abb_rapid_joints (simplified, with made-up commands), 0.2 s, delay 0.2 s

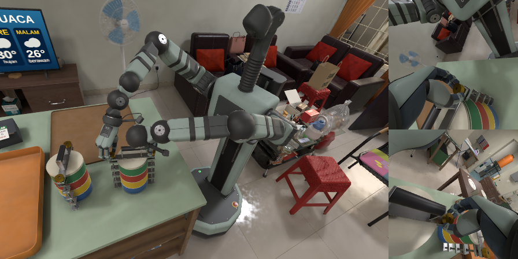R joints 136 26 35 90 25 -17 -46, 602 -160 213, 0 0 -100, 88 47 0, 19, tips 12 24 104, 20 56 105, 5 55 105, -8 36 47. L joints 118 -7 47 55 6 -82 -111, 478 -82 213, -1 0 -100, 78 63 -1, 19, tips 13 -24 104, 20 -56 105, 5 -55 105, -8 -36 47. Torso joints 679. Base. Camera 775 330 810, -59 -45 -67, -71 69 15
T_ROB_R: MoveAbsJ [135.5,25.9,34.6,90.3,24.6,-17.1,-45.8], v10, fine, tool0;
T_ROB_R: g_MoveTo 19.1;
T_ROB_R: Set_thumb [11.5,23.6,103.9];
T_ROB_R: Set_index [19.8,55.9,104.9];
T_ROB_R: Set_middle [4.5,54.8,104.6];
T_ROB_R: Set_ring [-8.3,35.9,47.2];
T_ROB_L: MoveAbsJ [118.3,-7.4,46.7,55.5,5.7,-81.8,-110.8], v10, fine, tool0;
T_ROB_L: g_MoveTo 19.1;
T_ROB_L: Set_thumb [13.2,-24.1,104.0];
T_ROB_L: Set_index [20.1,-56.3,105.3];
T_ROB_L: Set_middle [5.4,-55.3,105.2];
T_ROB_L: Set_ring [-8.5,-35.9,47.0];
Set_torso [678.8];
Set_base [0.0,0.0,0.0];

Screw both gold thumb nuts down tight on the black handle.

T_ROB_R: MoveAbsJ [132.2,26.5,32.4,82.0,14.7,-33.2,-63.7], v200, fine, tool0;
T_ROB_R: g_MoveTo 22.6;
T_ROB_R: Set_thumb [12.2,21.4,104.1];
T_ROB_R: Set_index [20.0,57.7,105.0];
T_ROB_R: Set_middle [4.5,56.8,104.8];
T_ROB_R: Set_ring [-8.3,35.7,47.3];
T_ROB_L: MoveAbsJ [121.3,1.3,52.5,69.9,12.7,-62.8,-98.6], v300, fine, tool0;
T_ROB_L: g_MoveTo 22.9;
T_ROB_L: Set_thumb [13.1,-22.3,104.2];
T_ROB_L: Set_index [19.1,-57.3,105.3];
T_ROB_L: Set_middle [5.4,-57.2,104.9];
T_ROB_L: Set_ring [-8.5,-36.0,47.0];
